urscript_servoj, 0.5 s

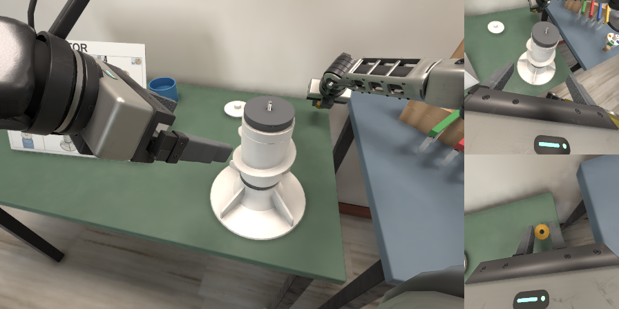R joints 80 57 -101 62 -120 45 60, 600 -535 51, 50 -36 -79, -59 -81 0, 29. L joints 123 33 -103 130 -94 34 38, 336 -64 292, 25 -71 -66, -94 -33 0, 105. Torso joints 294. Base. Head -22 46. Camera 115 -30 468, 65 -26 -72, -37 -93 0
servoj([1.3941, 0.9969, -1.7655, 1.0829, -2.0985, 0.7843, 1.0498]) # right
rq_move(187) # right
servoj([2.1413, 0.5727, -1.7978, 2.2690, -1.6375, 0.5900, 0.6649]) # left
rq_move(11) # left
set_torso([0.294])
set_base([0.000, 0.000, 0.0000])
set_head([-0.3802, 0.8004])

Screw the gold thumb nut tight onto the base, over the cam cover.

servoj([1.6074, 1.1992, -1.6967, 1.4905, -1.9781, 0.9505, 0.7352]) # right
rq_move(195) # right
servoj([2.1360, 0.5712, -1.8039, 2.2723, -1.6555, 0.5864, 0.6762]) # left
set_torso([0.297])
